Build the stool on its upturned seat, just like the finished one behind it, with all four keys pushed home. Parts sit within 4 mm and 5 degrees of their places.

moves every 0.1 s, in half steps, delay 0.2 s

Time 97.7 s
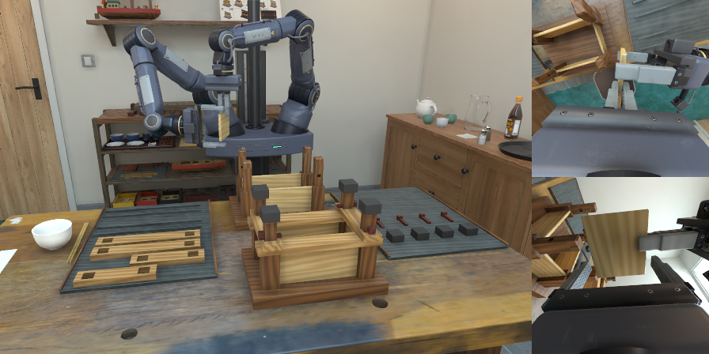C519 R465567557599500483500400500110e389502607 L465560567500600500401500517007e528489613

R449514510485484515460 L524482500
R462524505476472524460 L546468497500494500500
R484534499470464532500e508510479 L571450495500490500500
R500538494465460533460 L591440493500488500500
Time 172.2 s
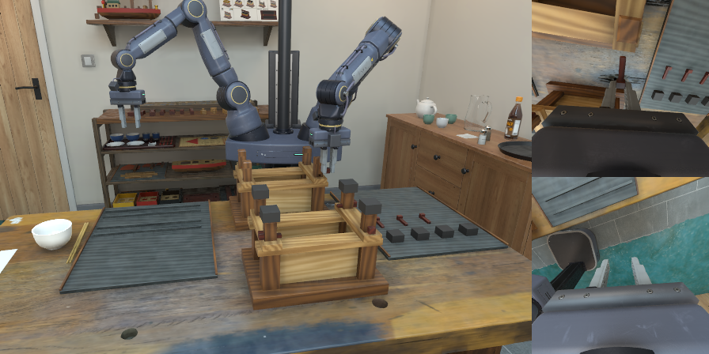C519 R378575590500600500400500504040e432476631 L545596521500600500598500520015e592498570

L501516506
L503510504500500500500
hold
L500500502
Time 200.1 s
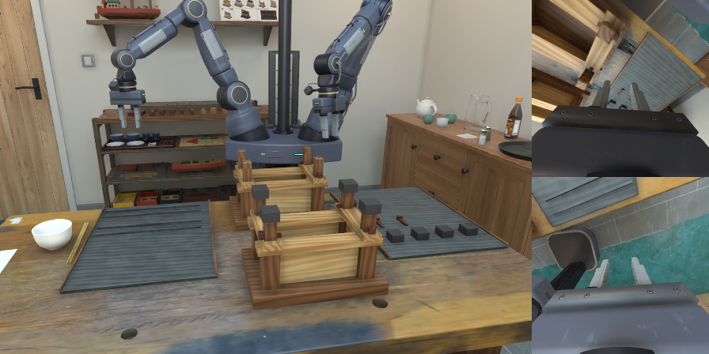C519 R378574590500600500400500504040e431476631 L558576560511599490571499570036e596474614

L568484463488438498500
L562488466488440500500
L560492466488440500500
L557494470488440502500
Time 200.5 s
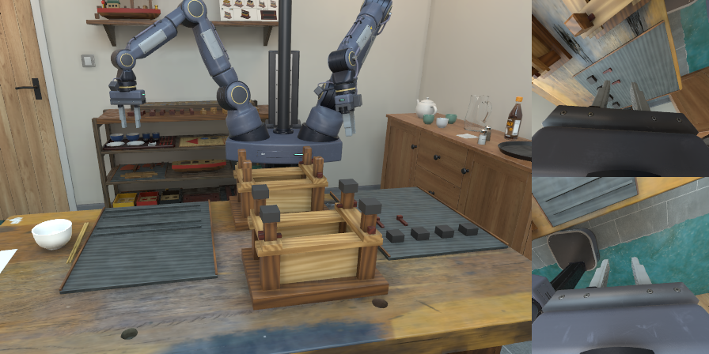C519 R378574590500600500400500504040e431476631 L570573553517598488538504593036e596474615

L553496473486440504500
L551498475487440506500
L551504477487440508500
L547512478489440508500
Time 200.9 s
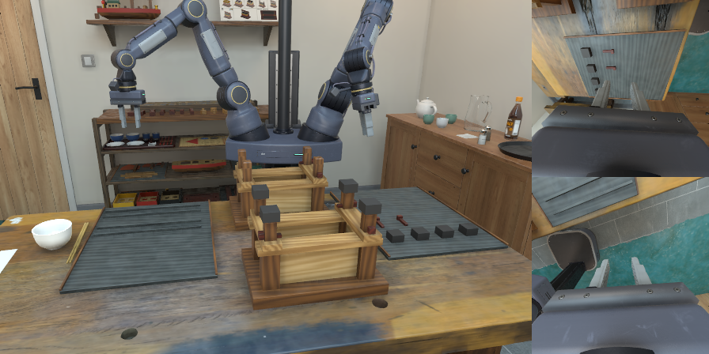C519 R378574590500600500400500504040e431476631 L582572546521597488492514599036e597474615

L544522480491440509500
L542532480491440509500
L538542485493440509500
L537554487495440511500
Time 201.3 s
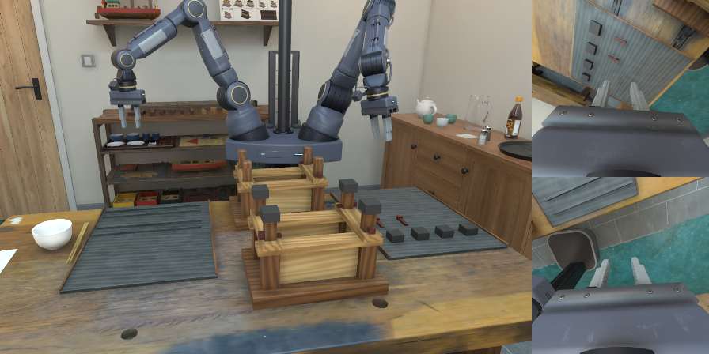C519 R378574590500600500400500504040e431476631 L592576541519598490448519583036e598476611

L533568490495440511500
L529580492498440512500
L527588494498440514500
L527590494498440514500
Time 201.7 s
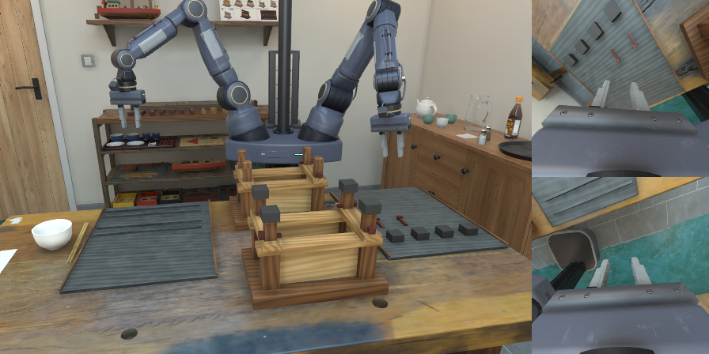C519 R378574590500600500400500504040e431476631 L600591537514599496412514546036e599481598

L527590494500440514500
L527590492500440514500
L521584493498450512500
L516576496497464508500
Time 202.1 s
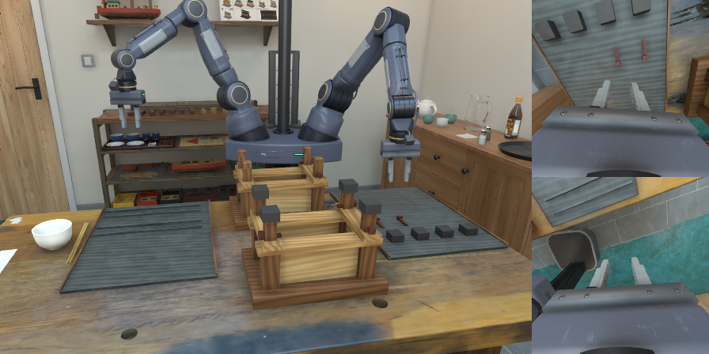C519 R378574590500600500400500504040e431476631 L606609536505600500400505507036e602488587

L510562499499478504500
L504550499500488502500
L500528500
L500510502
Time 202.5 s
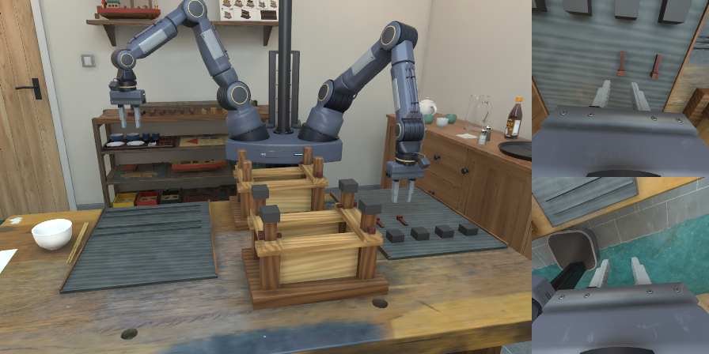C519 R378574590500600500400500504040e432476631 L609626534500600500402500482036e607501576

hold
hold
L500512502
L498526502
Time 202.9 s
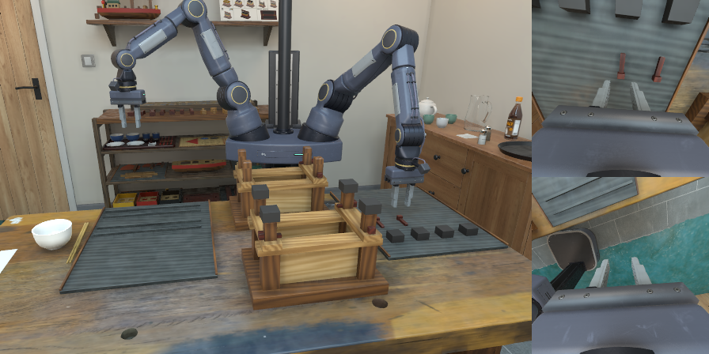C519 R378574590500600500400500504040e432476631 L609628534500600500402500482036e607502575

L499536504
L500538502
L500534502
L500526502
